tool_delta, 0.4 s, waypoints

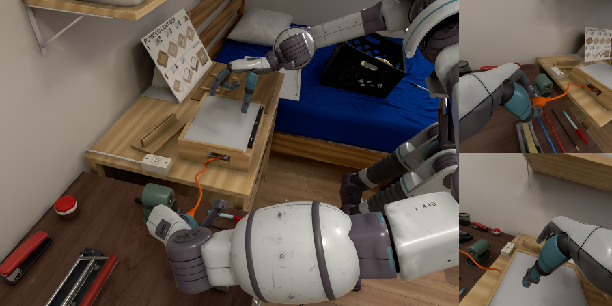R 19 540 870, -40 89 -23, -90 -33 28, 65, tips 21 -3 155, 21 111 154, 8 55 93. L -85 643 462, 24 79 57, 91 2 -41, 10, tips 21 -35 153, 24 -75 155, 9 -56 78. Base. Camera 764, 3 66 75, 100 -4 0

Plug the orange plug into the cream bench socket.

R511520500495522474482t500512498i500483500m500500500 L552425504481516517490t503477493i504522491m500500501 B500500500
